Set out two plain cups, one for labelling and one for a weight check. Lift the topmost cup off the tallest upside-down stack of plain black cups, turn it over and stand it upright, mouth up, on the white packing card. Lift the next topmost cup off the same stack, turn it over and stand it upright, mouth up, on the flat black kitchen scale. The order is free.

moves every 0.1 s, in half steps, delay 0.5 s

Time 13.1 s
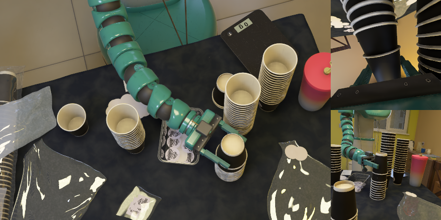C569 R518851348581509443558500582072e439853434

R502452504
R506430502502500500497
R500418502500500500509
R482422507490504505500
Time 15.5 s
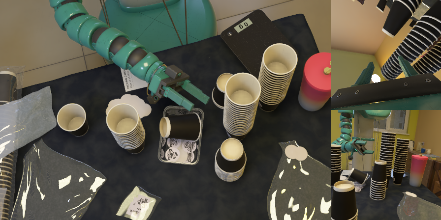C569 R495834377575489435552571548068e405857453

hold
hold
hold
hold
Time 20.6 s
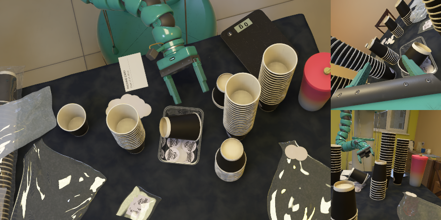C569 R488854390531530410416553489086e422849474

R484500501503492520500
R490500503501494514500
R496500502500498508500
R500498502
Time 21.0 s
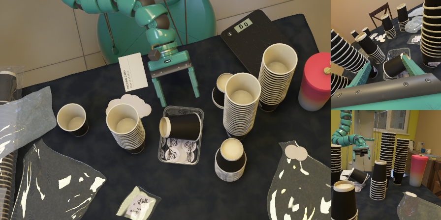C569 R480856388524544413403516482086e415838465

hold
hold
R506496500504510498500
R512496497508520496500e548508497
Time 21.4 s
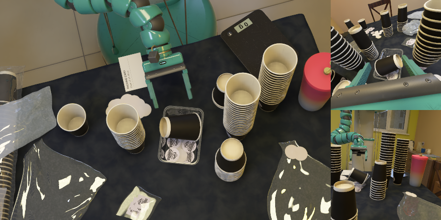C569 R476857388521549416403501477086e412833462

R518496497510530493500
R522498497513538489500
R522504495513544483500
R520508495509548481500
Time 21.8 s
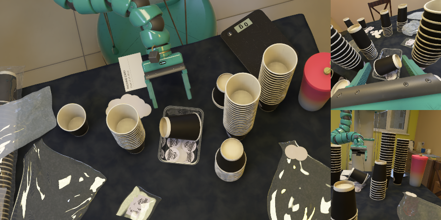C569 R476857388520550416403500476086e412833462

R518512497507550480500
R514516497505550476500
R514518499502550474500
R508522500502548474500
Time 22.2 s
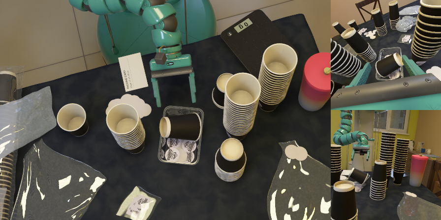C569 R479856386506556417400506497086e426834460

R508522500502546472500
R504524498504546472500
R502524498508544469500
R496522498510542469500
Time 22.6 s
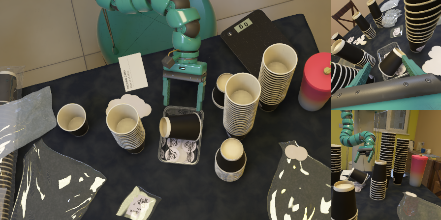C569 R482859385487561422408522532086e445834461

R492516498510538473500
R492510500511532477500
R494506500509522483500
R498502502507514488500
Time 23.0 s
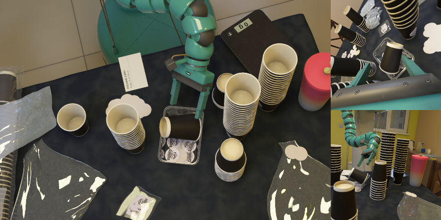C569 R484865384474567431431537562086e458834461

R500498502
hold
hold
hold
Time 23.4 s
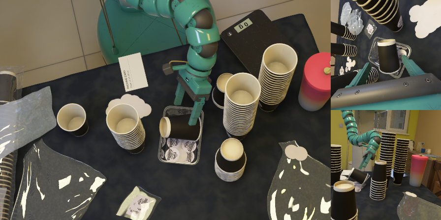C569 R483869383470578444460543581086e463830457

hold
R496512494504502500500
R489526487510504497500
R483538479510502497500
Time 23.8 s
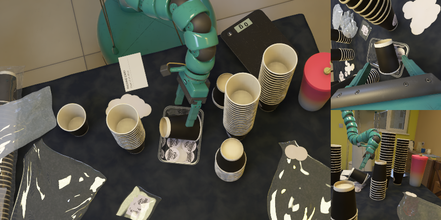C569 R482869383471581449467542585086e464829455

R481546475508502500500
R483546481
R489534483
R489526489
R494516492498498498500
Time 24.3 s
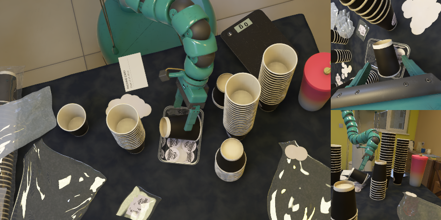C569 R481873381471583453469539587086e464828453

hold
hold
hold
R500500502500500500497
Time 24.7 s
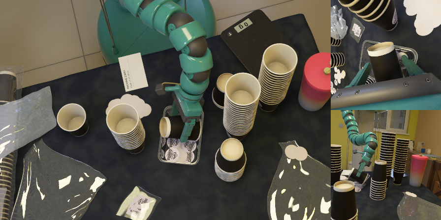C569 R477882376471585456470536588086e463829449

hold
hold
R502498502
hold
R500498502500500500497
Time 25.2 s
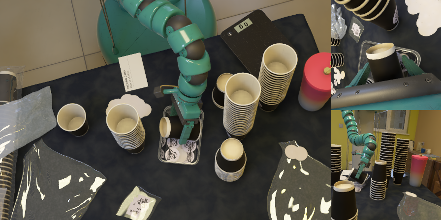C569 R477884375472585455470537588086e462831449

R500498502
R500498502500500500497
hold
R500498502500500500497
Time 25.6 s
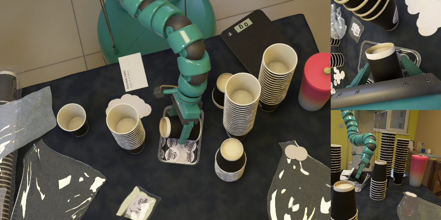C569 R477884375472585455470537588083e462831449

hold
R500498500500500500497
hold
R502498502500500500497
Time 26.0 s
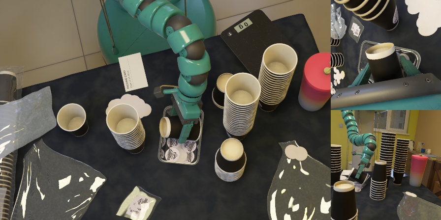C569 R477884376472585455470536588077e462830449

hold
hold
R500498502498500500497
hold
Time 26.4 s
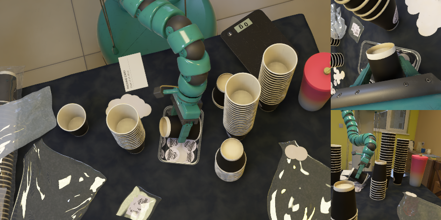C569 R476884375472585455470536588072e462830449

R500496502
R500488502
R500476502
R500462504
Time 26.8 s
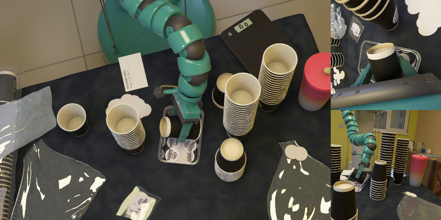C569 R477884375472585455470536588069e462830449

R500454506
R498454506
R498460504
R500466502
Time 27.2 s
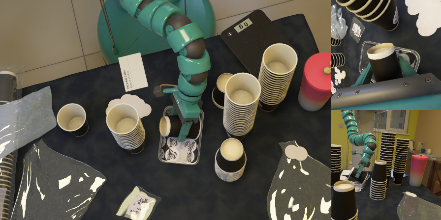C569 R477883376472585455470537588067e462830449

R498476504
R500484504
R500490502
hold
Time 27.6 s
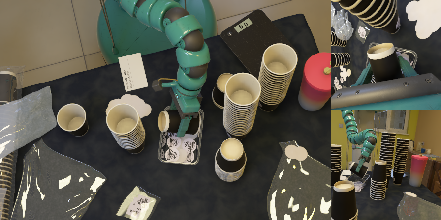C569 R476874376472585455470537588067e461827449

hold
hold
R504496502496500494500
R508492500487500485500
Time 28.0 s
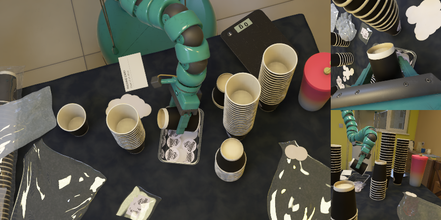C569 R476869377472585455470537588067e461825448

R512488497481498475500
R514488499476498467500
R514486501474498461500
R512486507471498458500
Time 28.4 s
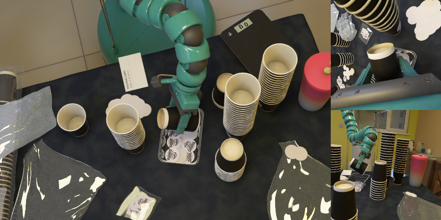C569 R476868377472585454470537588067e461825448

R513480511469498450500
R509482518469498446500
R503484522471498444500
R502484526473498442500
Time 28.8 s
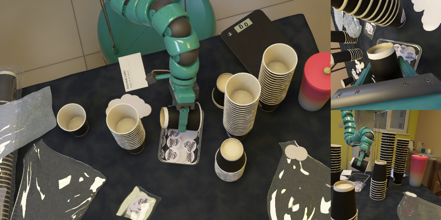C569 R479866376489581442478555581067e453830452

R494490530475500441500
R486494537479500441500
R479500545483500441500
R467506554485502441500
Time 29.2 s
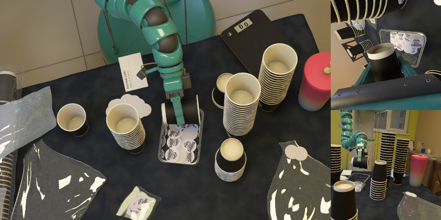C569 R481862379517564425502575566067e439842463

R454512565491504440500
R444516575496506438500
R435522584502506438500
R431530588509506441500
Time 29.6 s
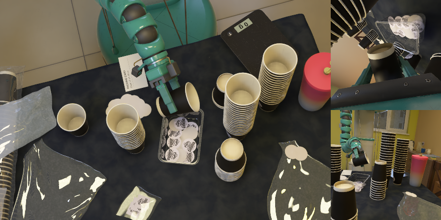C569 R479860386539539417536577553067e427854480

R431538588511506443500
R433544584511504445500
R440548572509502453500
R451546555504502462500
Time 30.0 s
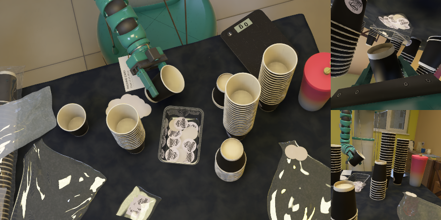C569 R468862400548515413568556547067e415862502

R464540536502502472500
R473534524501502480500
R481526515499502488500
R486520509500500492500
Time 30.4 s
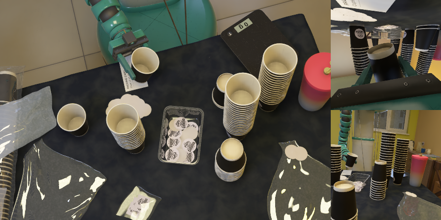C569 R455869416548503412585524548067e398865521

R496508504500500496500
R500502502
hold
hold
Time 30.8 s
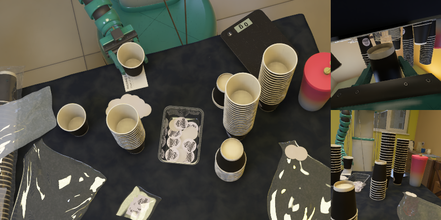C569 R446877426547494412588502547067e387866527

hold
hold
R502500500
R502502500
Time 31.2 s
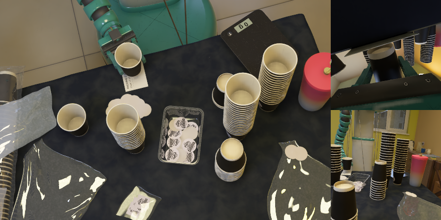C569 R445879426547493412588500547067e385867527

hold
R502500500
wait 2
R502502502500494500500
R504506502500486500500
R504508502502486500500
R504510502
R502510502500498500500
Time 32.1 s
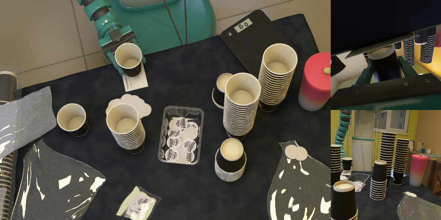C569 R445880426547493412588500547067e386867527

R502508500
R502506500
R502506502
R502508502
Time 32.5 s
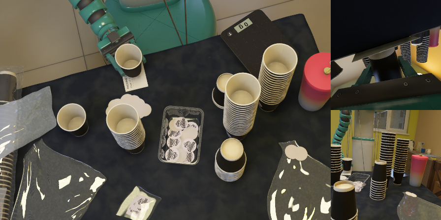C569 R445881426554493416584500554067e380865522

R502508500
R502506500
R502506500
R502506500
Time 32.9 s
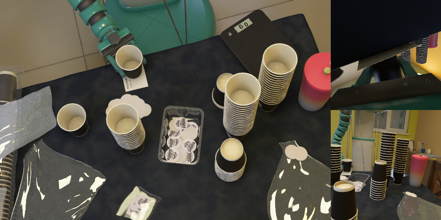C569 R445883426554493416584500554067e380866521

hold
hold
hold
R500500502500500502518
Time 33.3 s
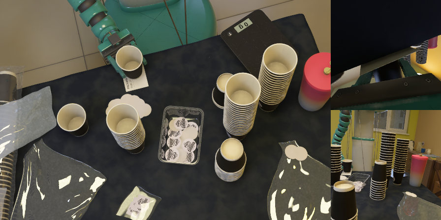C569 R445884427554493416584500554067e380867521

hold
R502498500500500500500
R502498500
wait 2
R495500510
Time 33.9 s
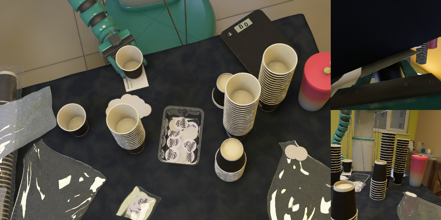C569 R445885426554493416584500554067e380867521

R484502527
R469494552e462482538
R452478575498500500500
R452446575494498496500
R469412556490494495500
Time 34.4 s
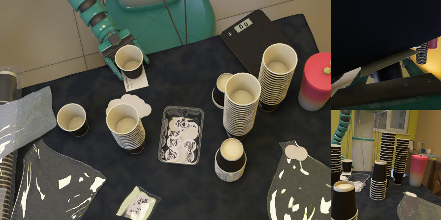C569 R445885427554493416584500554085e380867521

R503394524488490493500
R538394494489486489500
R566404468495482486500
R585424453501476486500
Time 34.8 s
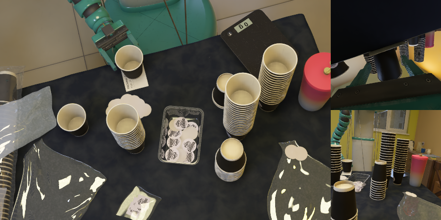C569 R439883437554493416584500554085e373863529

R597440446507474486500
R605456442513474485500
R607466438519478489500
R604472432522482495500
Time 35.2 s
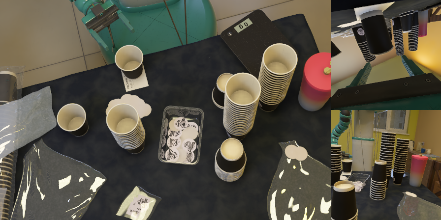C569 R438864443559485420580499559085e366853533

R600478426524486501500
R592482421526488506500
R579488417527492514500
R567496414527496522500
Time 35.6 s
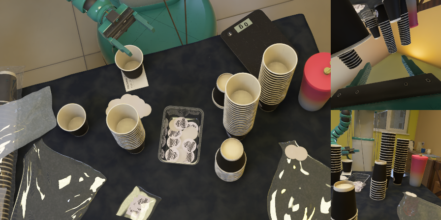C569 R458850432570482431568488572085e372853513

R555508411522496529500e565474406
R542518403512496531500e546458395
R532526402502496530500e536454400
R522530405490500527500e535464420
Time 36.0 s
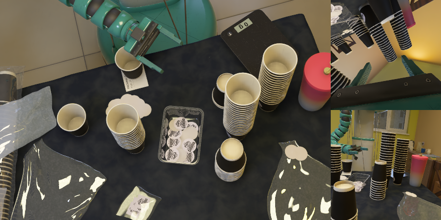C569 R478846415577492437559474576085e386853491

R515524415483504521500
R510514423481506515500
R504508434483506511500
R501504444484506507500
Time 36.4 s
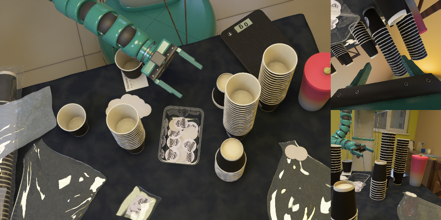C569 R491847396579515440561474575085e398847470

R499502456488508505500
R500502470492506504500
R501500484494504502500
R500500492
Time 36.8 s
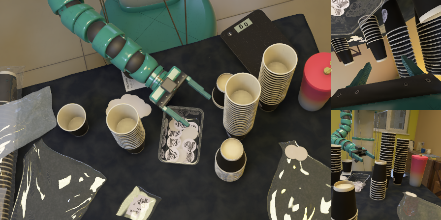C569 R494852377576520438564492576085e406841456

hold
hold
hold
R502498502
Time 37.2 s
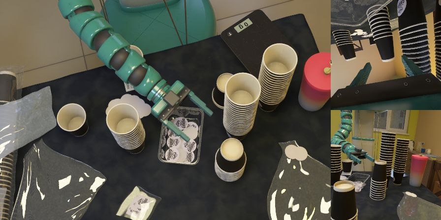C569 R494853367573518434567501574085e412843453

hold
R502496504
hold
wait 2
R513496489500498500500
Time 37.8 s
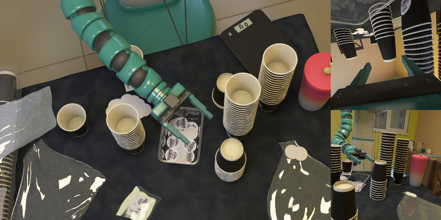C569 R494853366572517433568502573085e413843453

R529496474500496500500
R544496463500492500500
R552500463500488498500
R556502461500486496500
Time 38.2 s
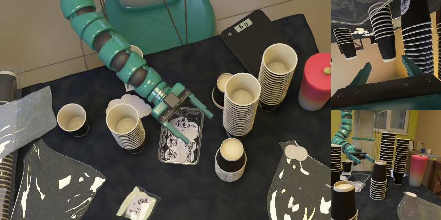C569 R494853366572517433568502573085e413843453

R560506464500484496500
R554520469
R547534473
R535538480500500502500
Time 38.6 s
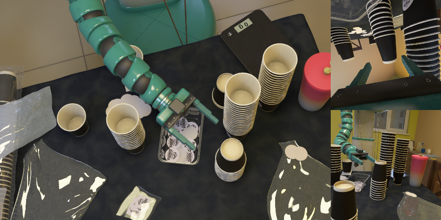C569 R499852361574517435566501575085e421844449

R523532485
R514526491
R510516495
R508504498
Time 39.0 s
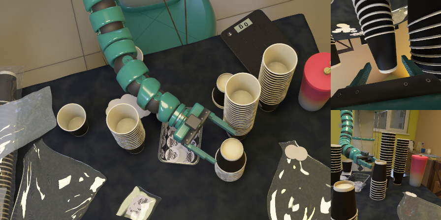C569 R510853353581514442558500581085e435842440

hold
hold
hold
R500500504
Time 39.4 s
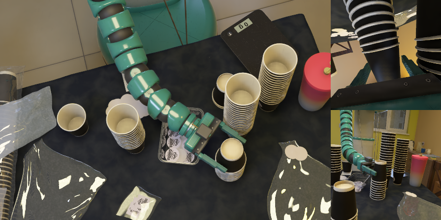C569 R517861348581514443558500581085e441839434

hold
R500498504500500500497
R500498502
hold
R500498502500500500497
